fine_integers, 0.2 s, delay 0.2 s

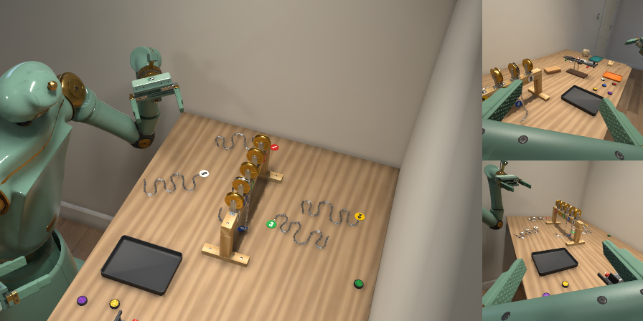R 337 -349 237, 56 82 -13, 79 -48 38, 110. L 432 212 263, 49 -85 -17, -87 -47 -16, 110. Base. Camera 900 -1019 1351, -13 71 -69, 97 24 6
33707,-34860,23688,-16421,-13341,-17753,11000,43220,21166,26306,16895,-11611,15651,11000,0,0,0

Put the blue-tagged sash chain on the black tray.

33733,-34874,23670,-16414,-13341,-17757,11000,43249,21151,26295,16899,-11612,15656,11000,-605,-6965,17
